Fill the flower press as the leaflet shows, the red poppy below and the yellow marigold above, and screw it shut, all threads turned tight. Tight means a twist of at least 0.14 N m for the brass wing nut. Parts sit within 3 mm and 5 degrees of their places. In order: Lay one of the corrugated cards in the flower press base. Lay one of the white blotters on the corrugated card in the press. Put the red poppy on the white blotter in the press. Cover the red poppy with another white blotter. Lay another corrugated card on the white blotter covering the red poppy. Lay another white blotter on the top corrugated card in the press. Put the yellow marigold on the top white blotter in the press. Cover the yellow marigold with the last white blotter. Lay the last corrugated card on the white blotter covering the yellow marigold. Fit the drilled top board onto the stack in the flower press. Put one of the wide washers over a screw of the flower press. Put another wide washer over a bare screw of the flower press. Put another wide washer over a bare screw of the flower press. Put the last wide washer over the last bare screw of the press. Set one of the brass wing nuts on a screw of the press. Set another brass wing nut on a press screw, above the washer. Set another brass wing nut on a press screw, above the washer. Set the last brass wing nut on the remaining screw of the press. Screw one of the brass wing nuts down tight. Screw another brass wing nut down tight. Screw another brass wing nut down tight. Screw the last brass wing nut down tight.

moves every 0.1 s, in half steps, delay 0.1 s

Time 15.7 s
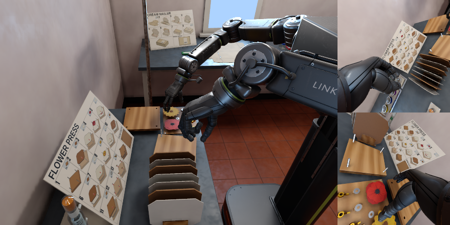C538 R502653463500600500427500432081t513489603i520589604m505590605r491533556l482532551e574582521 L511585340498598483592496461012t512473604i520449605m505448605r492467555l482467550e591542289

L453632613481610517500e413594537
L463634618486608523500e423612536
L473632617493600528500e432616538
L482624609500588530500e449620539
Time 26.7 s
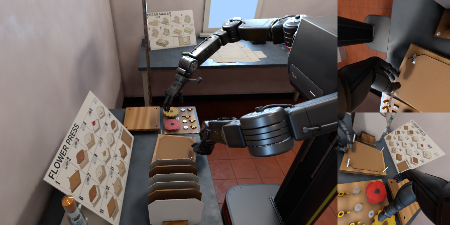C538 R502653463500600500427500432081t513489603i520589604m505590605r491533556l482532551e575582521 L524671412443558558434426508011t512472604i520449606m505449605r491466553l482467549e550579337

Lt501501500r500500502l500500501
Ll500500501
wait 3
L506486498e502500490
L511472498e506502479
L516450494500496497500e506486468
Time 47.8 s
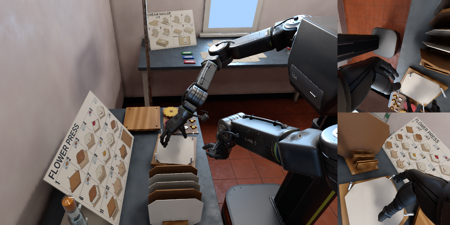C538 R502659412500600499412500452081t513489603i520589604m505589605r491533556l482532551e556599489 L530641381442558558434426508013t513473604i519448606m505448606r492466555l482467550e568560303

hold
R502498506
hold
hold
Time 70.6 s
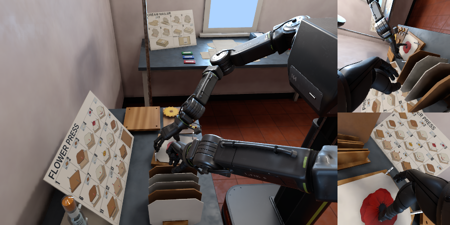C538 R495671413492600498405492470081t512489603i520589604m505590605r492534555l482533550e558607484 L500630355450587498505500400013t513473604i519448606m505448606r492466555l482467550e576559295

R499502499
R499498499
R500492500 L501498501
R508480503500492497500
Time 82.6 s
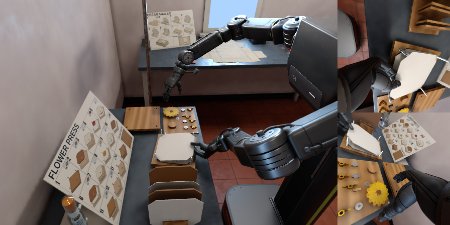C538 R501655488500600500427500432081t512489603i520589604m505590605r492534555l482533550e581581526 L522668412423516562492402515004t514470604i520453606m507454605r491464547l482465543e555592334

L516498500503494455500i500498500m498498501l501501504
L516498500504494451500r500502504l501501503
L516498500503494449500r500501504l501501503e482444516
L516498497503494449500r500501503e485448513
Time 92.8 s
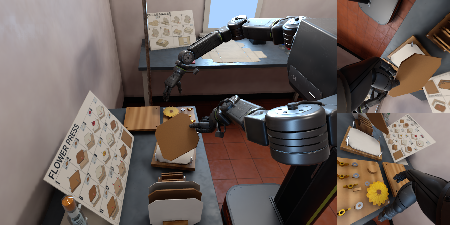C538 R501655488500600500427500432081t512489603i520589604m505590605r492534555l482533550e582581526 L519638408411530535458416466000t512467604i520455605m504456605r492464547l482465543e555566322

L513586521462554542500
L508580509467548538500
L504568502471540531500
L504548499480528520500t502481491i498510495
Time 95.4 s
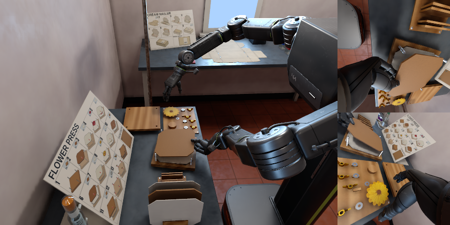C538 R501655488500600500427500432081t512489603i520589604m505590605r492534555l482533550e582581526 L521663412423513563485401503000t512467604i520455604m504456605r492464547l482465543e555588330

L501524499t501485494i498508497m500507496
Lt500495498i499503499m500503499
Lt500501500i500499500m500499500
Lt500501500i500499500
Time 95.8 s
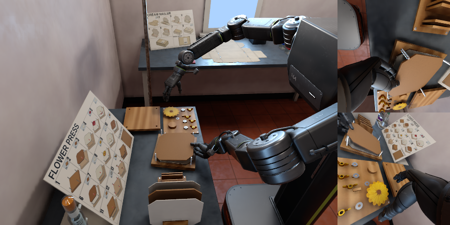C538 R501655488500600500427500432081t512489603i520589604m505590605r492534555l482533550e581581526 L521668412423513563486401503000t512467604i520455605m504455605r492464547l482465543e556592330

Lt500501500i500498500m500498500
Lt500502500i500497500m500497500
Lt500503500i500496500m500496500
Li500498500m500497500
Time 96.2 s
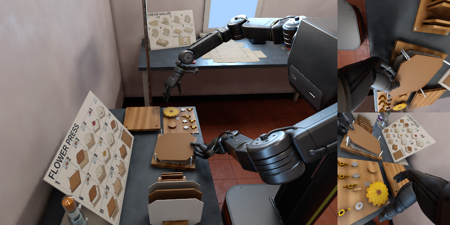C538 R501655488500600500427500432081t512489603i520589604m505590605r492534555l482533550e581581526 L521668412423513563486401503005t512470604i520452605m504453605r492464547l482465543e556592331

Lt500501500
hold
Lm499499500
L501498499
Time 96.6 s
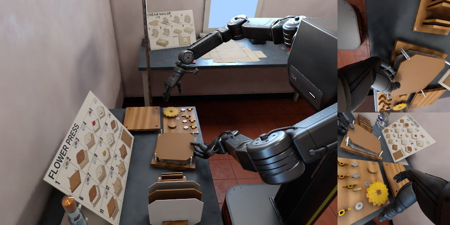C538 R501655488500600500427500432081t512489603i520589604m505590605r492534555l482533550e581581526 L521668412423513563486401503008t512472604i520451605m504451605r492464547l482465543e556592331

L501496499
hold
L503494497500500497500
L506496498499500487500
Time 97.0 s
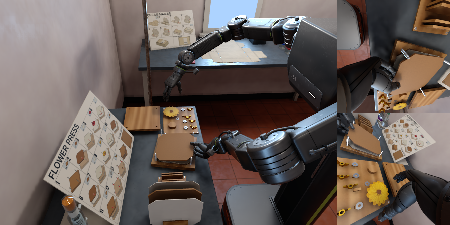C538 R501655488500600500427500432081t512489603i520589604m505590605r492534555l482533550e581581526 L521668412423513563485401503008t512472604i520451605m503450605r492464547l482465543e556592331

L511496498497498476500m501500500
L516498500495498464500
L518498500494498457500e473436530
L521498500494498451500e474434534
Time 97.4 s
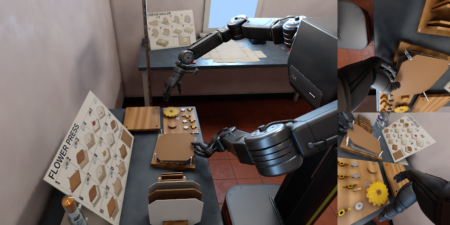C538 R501655488500600500427500432081t512489603i520589604m505590605r492534555l482533550e581581526 L523668412425524562473404504009t512472604i520451605m504450605r492464547l482465543e554587332

L521498500493498450500e477436537
L521498500493498447500e477432547
L520498501493498450500e478426560
L511500501494498457500i500499500m500499500r500500501l500500501e480428571
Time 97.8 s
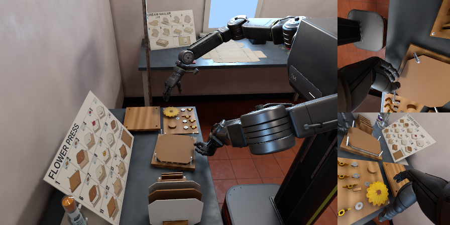C538 R501655488500600500427500432081t512489603i520589604m505590605r492534555l482533550e582581526 L526669412435546560448415508009t512472604i520451605m504450605r492464547l482465543e550577337

L497500503496498469500t501501500r500503503l501502503e483436577
L483500502i500498500m501498500r500501505l500502504
L476500503m501499500r500501503l500501502
L483500502r500500502l500500501
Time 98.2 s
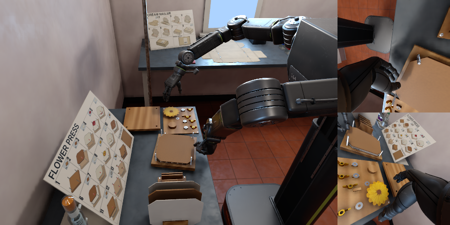C538 R501655488500600500427500432081t512489603i520589604m505590605r492534555l482533550e582581526 L526670412443558559434425509011t512472604i520449605m505449605r492466551l482467546e547568347

Lr500500502l501500501
hold
Lr500500502l500500501
Lr500500502l500500501
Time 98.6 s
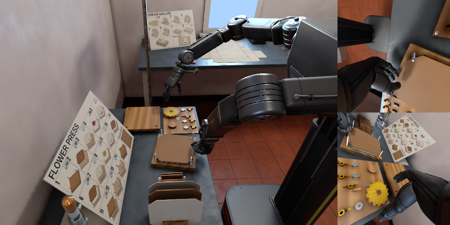C538 R501655488500600500427500432081t512489603i520589604m505590605r492534555l482533550e582581526 L524670413443558558434426509011t513472604i520449605m505449605r492466553l482467547e547566349

Ll500500501
Ll500500501
Ll500500502
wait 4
L506500498
hold
hold
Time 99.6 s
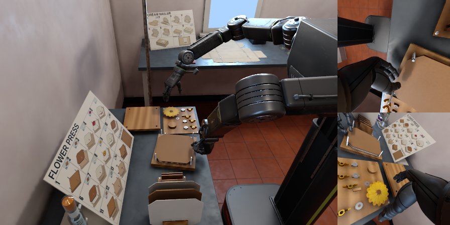C538 R501655488500600500427500432081t512489603i520589604m505590605r492534555l482533550e582581526 L524670413443558558434426509011t513472604i520449605m505449605r492466555l482467550e547567349

hold
hold
L510486499e499496490
L514472498500498500500e502496472
L517450495501494499500e506492449
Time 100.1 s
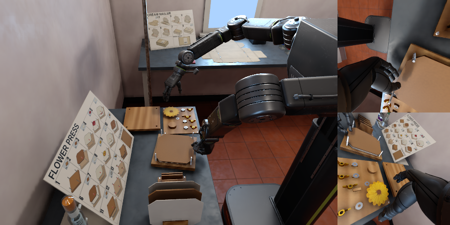C538 R501655488500600500427500432081t512489603i520589604m505590605r492534555l482533550e582581526 L524670413443558558434426509011t513472604i520449605m505449605r492466555l482467550e547566349

L515432492504488496500e511490431
L501418486512474489500e518494412
L484410479517460483500e524500404
L468406473523446477500e528496405
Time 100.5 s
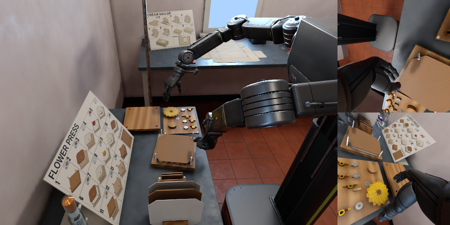C538 R501655488500600500427500432081t512489603i520589604m505590605r492534555l482533550e581581526 L526661412441558556432427504011t513472604i520449605m505449605r492466555l482467550e548565340

L457404469527436473500e527488422
L453404465530430471500
L449406460530428471500
L449414446529426469500
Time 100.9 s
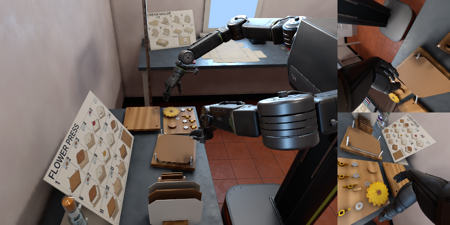C538 R501655488500600500427500432081t512489603i520589604m505590605r492534555l482533550e582581526 L519646407433561543426438472011t513472604i520449605m505449605r492466555l482467550e553563326

L450424429529426469500
L453438405530426468500e547488424
L455448385532426469500
L456458366530426471500
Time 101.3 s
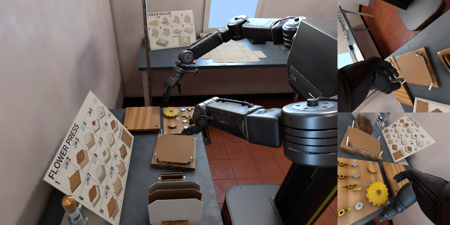C538 R501655488500600500427500432081t512489603i520589604m505590605r492534555l482533550e582581526 L511634396430567525436458435011t513472604i520449605m505449605r492466555l482467550e559560315

L458468356529426469500
L462476352529428469500e570514425
L466484353527430470500
L476494364526434472500
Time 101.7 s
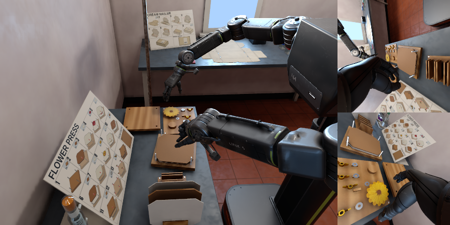C538 R501655488500600500427500432081t512489603i520589604m505590605r492534555l482533550e582581526 L504629374436576509463480409011t513472604i520449605m505449605r492466555l482467550e569561301

L485504374523438474500
L495510398520448480500
L500512422515460484500e533506476
L501510453509476489500
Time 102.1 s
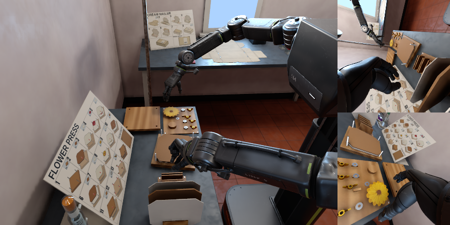C538 R501655488500600500427500432081t512489603i520589604m505590605r492534555l482533550e582581526 L501629354446584500494496400011t513472604i520449605m505449605r492466555l482467550e579563293

hold
L502502493501494499500
hold
L503498500
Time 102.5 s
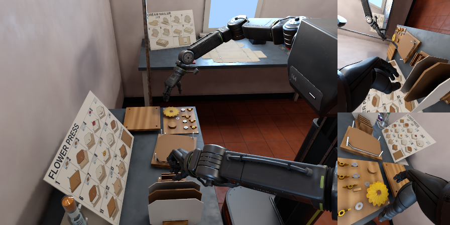C538 R501655488500600500427500432081t512489603i520589604m505590605r492534555l482533550e582581526 L501630348450587498505500400011t513472604i520449605m505449605r492466555l482467550e581563291

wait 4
L501498501
hold
hold
hold
L503512500
L503526500
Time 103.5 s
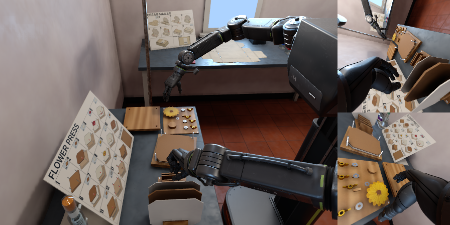C538 R501655488500600500427500432081t512489603i520589604m505590605r492534555l482533550e582581526 L501630348450587498505500400011t513472604i520449605m505449605r492466555l482467550e581563291

L504544502
L503554503t500498500i499501500m500502500
L504550502t500496500i499503500m500504500
L504540502m500505500
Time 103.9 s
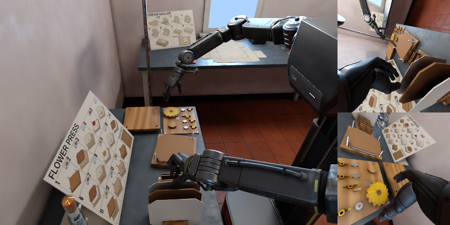C538 R501655488500600500427500432081t512489603i520589604m505590605r492534555l482533550e582581526 L501636348450587498505500400011t513472604i520449605m505449605r492466555l482467550e580566292

Lt500496500i500503500m500505500
Lt500496500i500503500m500505500
Li500503500m500505500
Li500503500m500502500
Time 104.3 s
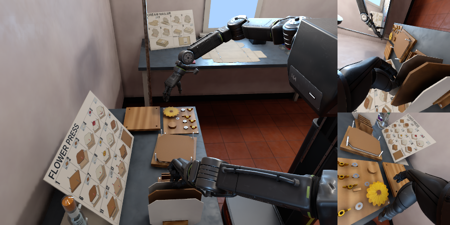C538 R501655488500600500427500432081t512489603i520589604m505590605r492534555l482533550e582581526 L501641349450587498505500400001t513468604i520452605m505455605r492466555l482467550e579569292

Lt500501500i500504501m500499500
hold
Lt500495498i500501499m500503498
L501490499t501487496i499504497m499508497r500500499l500500498
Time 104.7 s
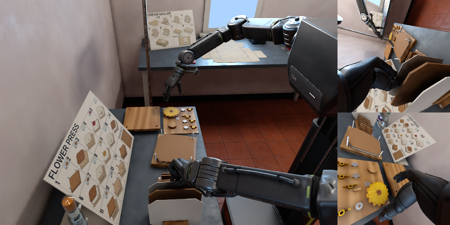C538 R501655488500600500427500432081t512489603i520589604m505590605r492534555l482533550e582581526 L501641349450587498505500400001t513468605i520455606m505455606r492466555l482467550e579569293

L501478499t502480492i498507496m499510495r500500497l501500498
Re499502499 L503452500t503479491i498508496m499510495e503472497
L503428500m500511494l501500498e509458495
Re496494498 L503400500r500500498
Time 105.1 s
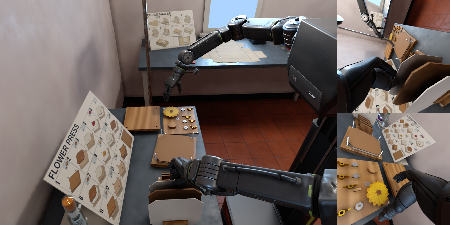C538 R501655488500600500427500432081t512489603i520589604m505590605r492534555l482533550e582581526 L501638348450587498505500400000t512465604i520456605m504456605r492466553l482467548e580568292

L503382500r500500498l500500498
L501368501500502500500r500500498l500500498
L503366503499502501500
L508380512496506504500t502481491i498509496r500500498l500500498
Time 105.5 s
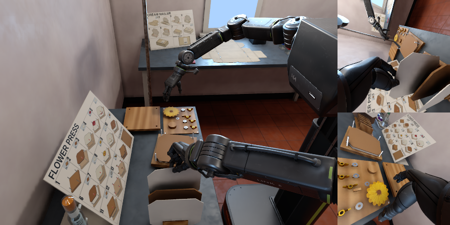C538 R501655488500600500427500432081t512489603i520589604m505590605r492534555l482533550e581580526 L501621349450586498505500400000t512465604i520456605m502457605r492466551l482467546e583559291

L513404523491512508500
R501498499 L519442542483522517500
L525480561477532523500r499499499l500499499e482476516
L529516578471542531500e472478522
